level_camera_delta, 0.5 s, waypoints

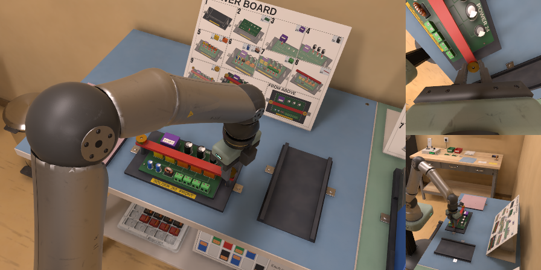R 107 700 491, 0 100 0, 71 0 70, 27. Base. Camera 760, 4 76 65, 100 -6 0

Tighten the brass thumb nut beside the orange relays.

R499500501500586500473 B500500500
